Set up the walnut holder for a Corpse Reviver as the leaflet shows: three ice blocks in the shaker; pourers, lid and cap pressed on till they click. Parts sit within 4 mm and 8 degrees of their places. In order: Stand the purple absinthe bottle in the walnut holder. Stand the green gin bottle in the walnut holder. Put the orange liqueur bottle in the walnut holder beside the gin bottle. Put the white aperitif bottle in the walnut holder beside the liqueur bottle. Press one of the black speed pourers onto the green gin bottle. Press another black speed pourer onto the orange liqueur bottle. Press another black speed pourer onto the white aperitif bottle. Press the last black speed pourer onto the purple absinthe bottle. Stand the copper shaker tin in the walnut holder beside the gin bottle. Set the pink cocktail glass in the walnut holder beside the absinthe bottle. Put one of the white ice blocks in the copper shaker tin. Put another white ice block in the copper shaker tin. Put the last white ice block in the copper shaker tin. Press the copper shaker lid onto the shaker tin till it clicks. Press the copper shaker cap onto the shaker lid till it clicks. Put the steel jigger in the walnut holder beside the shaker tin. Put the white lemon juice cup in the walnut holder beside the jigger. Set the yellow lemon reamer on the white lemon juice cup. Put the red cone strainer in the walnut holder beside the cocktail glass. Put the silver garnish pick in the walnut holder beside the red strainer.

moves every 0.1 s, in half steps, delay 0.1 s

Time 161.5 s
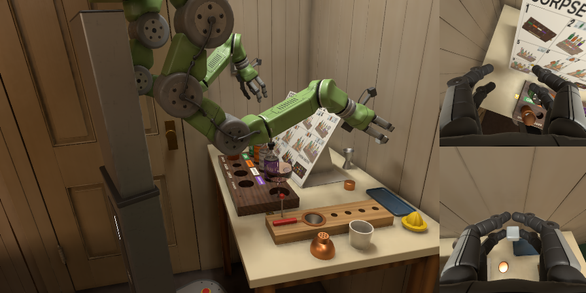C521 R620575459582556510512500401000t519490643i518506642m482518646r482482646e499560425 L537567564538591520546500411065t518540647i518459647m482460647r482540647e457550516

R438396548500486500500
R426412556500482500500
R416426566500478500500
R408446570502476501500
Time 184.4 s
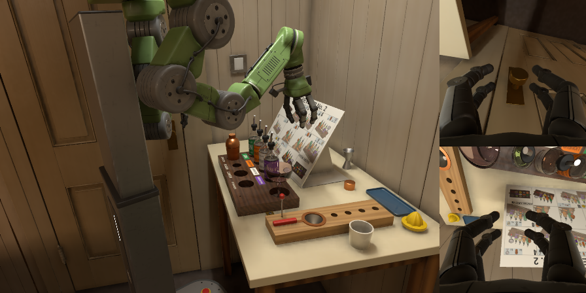C521 R569573472517598504482499598044t519470647i518530647m482530646r482470647e502545429 L440596572492597525405500470065t518540647i518459647m482460647r482540647e439572489

R597544427498570532500e587478519 Le500506503
R587554427502572535500
R575562429508572538500
R559574442515572538500
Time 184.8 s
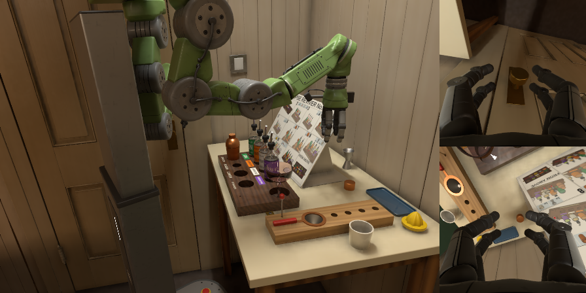C521 R587585457491600503534500594044t519470647i518530647m482530646r482470647e521540431 L440596572492597525405500470065t518540647i518459647m482460647r482540647e439572489

R549582462521572535500
R542588496525572533500
R538590526527568527500
R536586547525558520500
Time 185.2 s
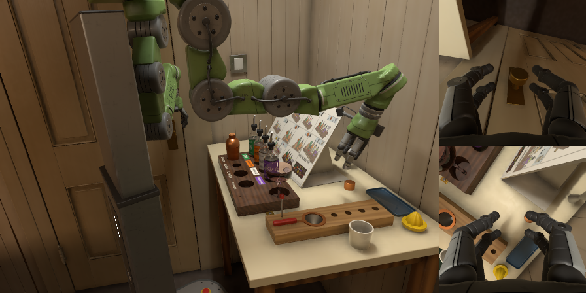C521 R596603456474592529576501565044t519470647i518530647m482530646r482470647e536541427 L440596571492597525405500470065t518540647i518459647m482460647r482540647e439572489

R532580556521544512500
R524562550513526506500
R515542535507512501500
R506520518
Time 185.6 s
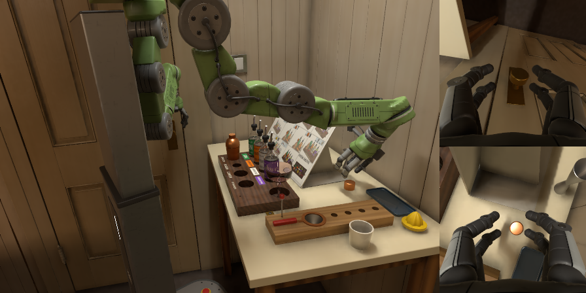C521 R602616467475586544588501548044t519470647i518530647m482530646r482470647e543545428 L440596572492597525405500470065t518540647i518459647m482460647r482540647e439572489

hold
hold
hold
hold
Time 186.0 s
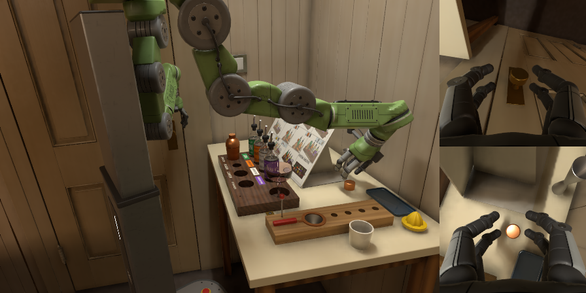C521 R602617467476586544588500548044t519470647i518530647m482530646r482470647e543545429 L440596571492597525405500470065t518540647i518459647m482460647r482540647e439572489

hold
R499500502
R497500503
hold
hold
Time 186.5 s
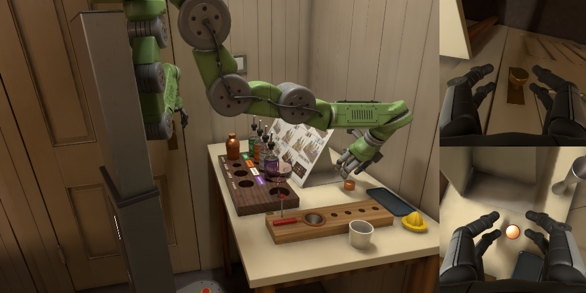C521 R602617468476586544588500548044t519470647i518530647m482530646r482470647e543545429 L440596572492597525405500470065t518540647i518459647m482460647r482540647e439572489

hold
R498510499
R500524497
R500532497498502499500
R498534499t500503500i500497500m500498501r500503500
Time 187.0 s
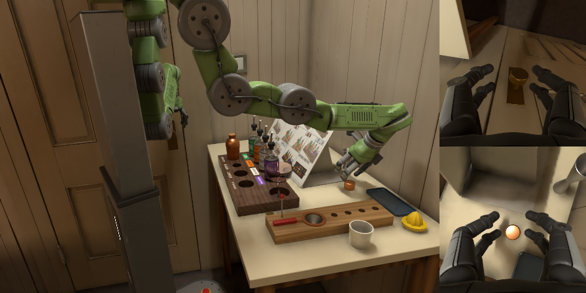C521 R602621467476586544588500548044t519470647i518530647m482530646r482470647e544547429 L440596572492597525405500470065t518540647i518459647m482460647r482540647e439572489

R497528500t500506500i500494500m500496501r500505500
R498520499500500500500m500495500r500505500
R498508499t500506500i500494500m500494500r500505500
Ri500496500m500494500r500505500
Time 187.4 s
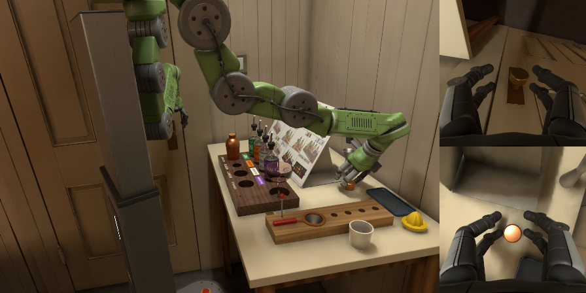C521 R602626467476587544588500547033t519476647i518525647m482526647r482474647e545548429 L440596572492597525405500470065t518540647i518459647m482460647r482540647e439572489

Rt500503499i500495499m500495499r500505499
R497496500t500506498i500491497m500491497r500509497
R497480500t500501500i500499500m500497500r500504500
R494458498t500499501m500497500r500504500
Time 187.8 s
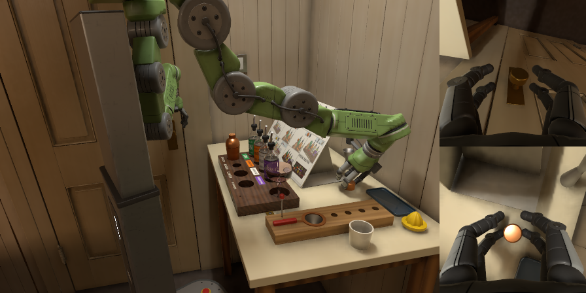C521 R602626467476587544588500547021t519481646i518518645m482523647r482476646e544548429 L440596571492597525405500470065t518540647i518459647m482460647r482540647e439572489

R488428490r500504500
R475406480502500501500m500495499r500505499
R460392473503500503500r500505499
R449390471505498504500m500494498r500506499
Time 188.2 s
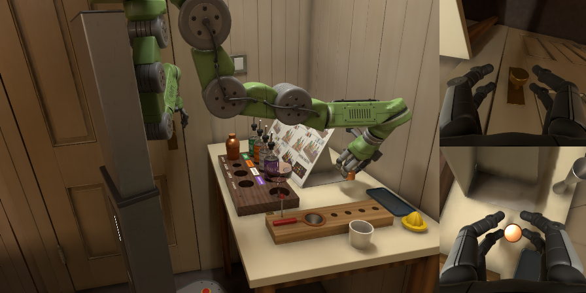C521 R599610465477586545589500546025t519479647i518520647m482524648r482476647e536543426 L440596572492597525405500470065t518540647i518459647m482460647r482540647e439572489

R438394475506496505500
R430398487505496507500m500493498r500507498e449460490
R427406513505494509500e453472501
R428416542505492509500m500493498r500508498e461484510 Le500502503
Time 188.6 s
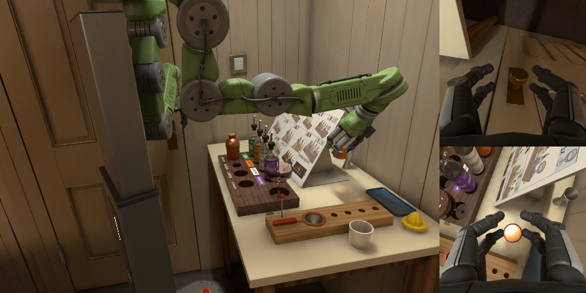C521 R586587461474584547588500548026t519479647i518521647m482523647r482476647e524536424 L440596571492597525405500470065t518540647i518459647m482460647r482540647e439572489

R431434570502490510500m500492498r500508498e472494519
R430448590502488510500e480504525 Le500502503
R431460598501488508500r500509498e485512529 Le500496500
R427470600498488509500m500491497r500509497e486514530 Le501496498
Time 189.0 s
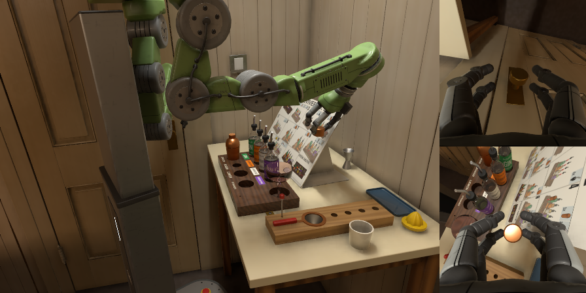C521 R571574476467582546584504554026t519479647i518521647m482523647r482477647e518537429 L440596572492597525405500470065t518540647i518459647m482460647r482540647e439572489

R418474596498488509500e483512530 Le501496498
R411476588498488506500m500490497r500510497e477508525
R403476581496488505500r500510497e474510523 Le500498500
R397478576496488505500m500490497
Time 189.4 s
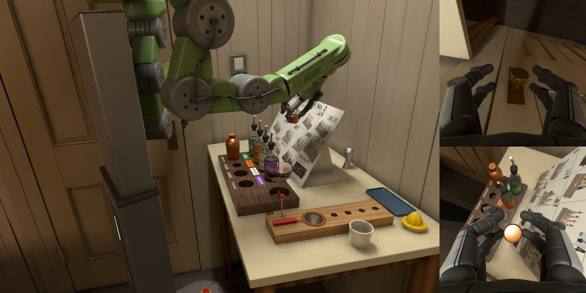C521 R556569494461582542580508560026t519479647i518521647m482523647r482477647e514538433 L440596572492597525405500470065t518540647i518459647m482460647r482540647e439572489

R394482571495488503500m500489497r500511497
R392488567493488502500
R392496567494488501500
R395508567493488502500m500488497r500512496
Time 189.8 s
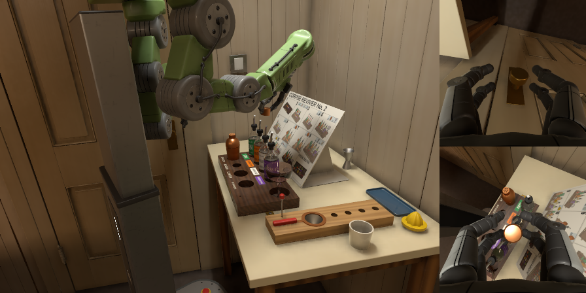C521 R534566509456583534574512566026t519479647i518521647m482523647r482477647e508538438 L440596572492597525405500470065t518540647i518459647m482460647r482540647e439572489

R403530569493488502500
R415552567494488501500m500487497
R432572558494490501500m500487496r500512496
R451582545497494500500m500486496r500513496
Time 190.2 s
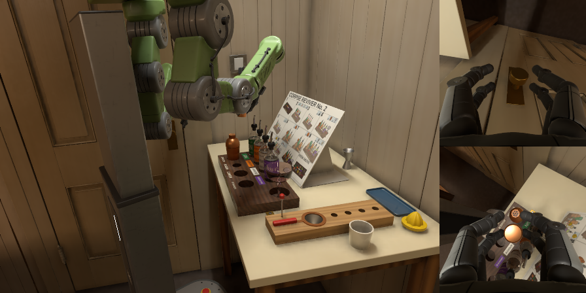C521 R511574525453585524567517572026t519479647i518521647m482523647r482478647e504544447 L440596572492597525405500470065t518540647i518459647m482460647r482540647e439572489

R469570529500498500500
R480550515
R491526505m500485496
Rr500514496
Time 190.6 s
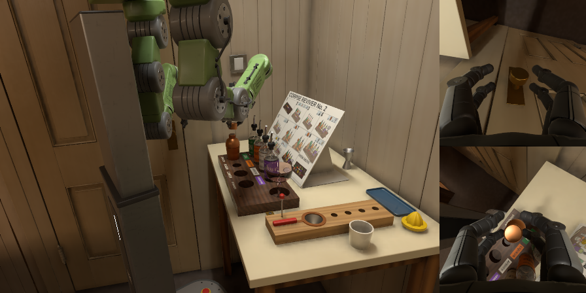C521 R505586531452585521565518573026t519479647i518521647m482523647r482478647e503549449 L440596572492597525405500470065t518540647i518459647m482460647r482540647e439572489

R498498499m500485495
Rm500484495
hold
Rr500515496
hold
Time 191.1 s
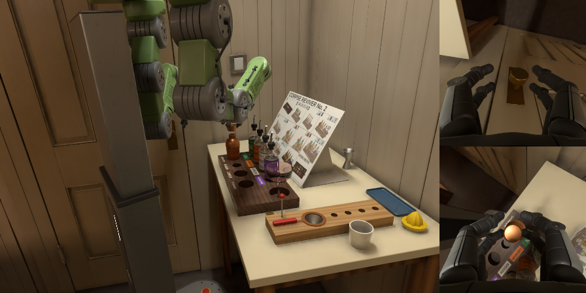C521 R505587531452585522566518573026t519479647i518521647m482523647r482477647e503549449 L440596572492597525405500470065t518540647i518459647m482460647r482540647e439572489

R499498494m500483494r500516495
hold
hold
Rm500483494
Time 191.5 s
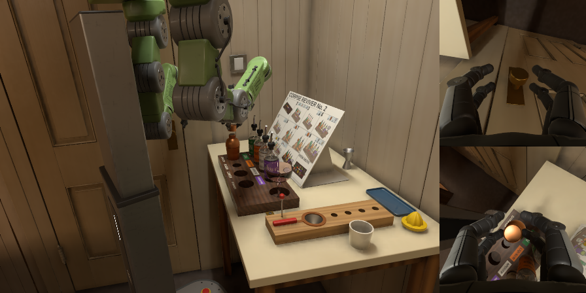C521 R505587531452585522566518573026t519479647i518521647m482522647r482477647e503549449 L440596572492597525405500470065t518540647i518459647m482460647r482540647e439572489

Rr500517495
R498502499r500517494e500490500 Le499486494
R500508500498500499500m500482494e500492500
R501512498r500518494e499500502
R500514497
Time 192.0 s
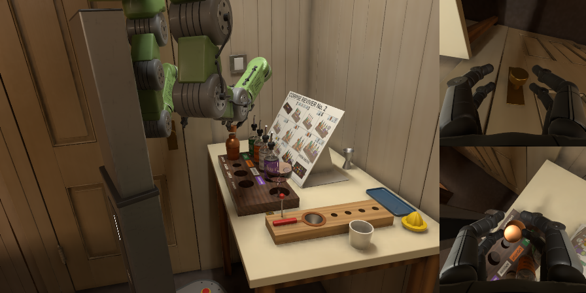C521 R505589531453586521566518573026t519479647i518521647m482522647r482477647e503548449 L440596572492597524405500470065t518540647i518459647m482460647r482540647e439570488

R498510496
R495504493
R493500492501500498500m500481493r500519493
R493500492505500497500
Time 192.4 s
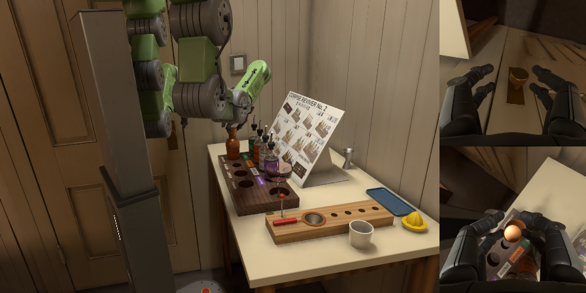C521 R505590531453586522566518573026t519479647i518521647m482522647r482477647e503549448 L440596572492597525405500470065t518540647i518459647m482460647r482540647e439570488

R493502492508500493500
R493502492512500489500
R495504493513500487500m500480493r500520493
R497506495514500489500
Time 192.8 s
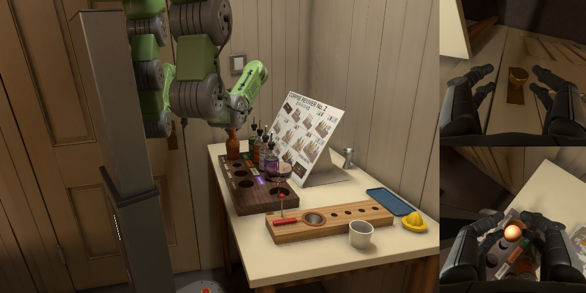C521 R504591530459587528567507574026t519479647i518521647m482522647r482478647e500553443 L440596572492597525405500470065t518540647i518459647m482460647r482540647e439570488

R498506496512500492500
R498508496
R500510497501500498500
R500508500m500479492r500521493
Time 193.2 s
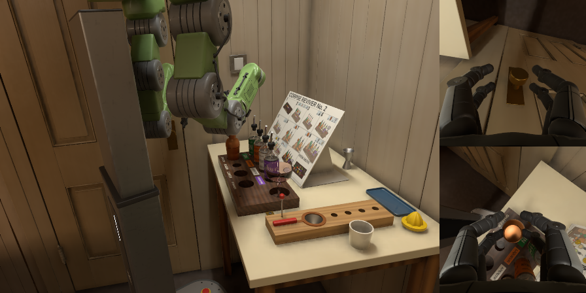C521 R504593529463587533567501574026t519479647i518521647m482522647r482478647e498555440 L440596572492597525405500470065t518540647i518459647m482460647r482540647e439570488

R498506499
Rr500521492
hold
Rr500522492
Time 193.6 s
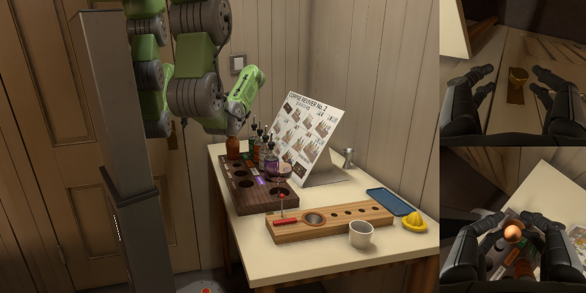C521 R504594530463587533567501574026t519479647i518521647m482522647r482478647e498555439 L440596572492597525405500470065t518540647i518459647m482460647r482540647e439570488

Rm500478492
Rt500495500i500506500m500484493r500517493
Rt500489500i500511500m500490494r500510495
Rt500489500i500512500m500493495r500507495
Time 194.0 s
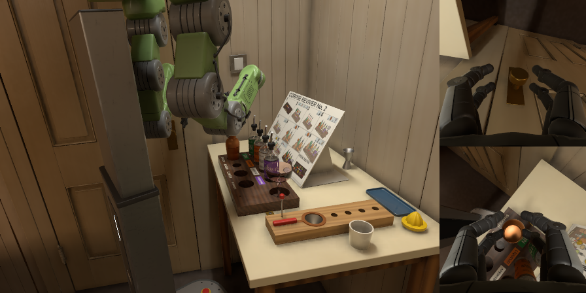C521 R504594530463587533567501574030t519477647i518523647m482523646r482478646e498555439 L440596572492597525405500470065t518540647i518459647m482460647r482540647e439570488

R500498500500502500500m500495496r500505496
Rm500497498r500503497
R500498497499502502500m500498499r500502499
R500492497m500500499r500500499
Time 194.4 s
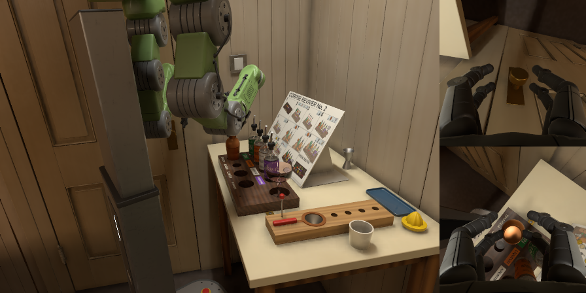C521 R504594530463587533568501573050t519467647i518533647m482524644r482476644e498555439 L440596572492597525405500470065t518540647i518459647m482460647r482540647e439570488

R500482497501498498500m500501500r500498500
R500474497t500507500i500494500m500502502r500498502
R498470496t500512500i500488500m500504503r500496503
R497478497493498492500t500513500i500488500r500496503
